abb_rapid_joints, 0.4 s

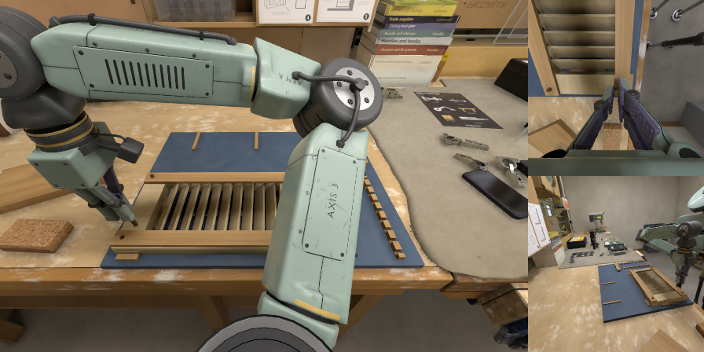R joints 23 115 -63 117 125 -100 13, 478 249 122, 0 -1 -100, -100 0 0, 7. Torso joints 599. Base. Head 0 44. Camera 238 0 432, 72 0 -69, 0 -100 0
MoveAbsJ [23.3,115.1,-62.7,117.2,125.3,-100.5,13.2], vmax, fine, tool0;
g_MoveTo 6.6;
Set_torso [599.0];
Set_base [0.0,0.0,0.0];
Set_head [0.1,44.0];

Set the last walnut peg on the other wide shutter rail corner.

MoveAbsJ [16.6,112.4,-64.1,117.0,122.2,-100.7,18.5], vmax, fine, tool0;
g_MoveTo 0.0;
Set_head [0.1,43.9];
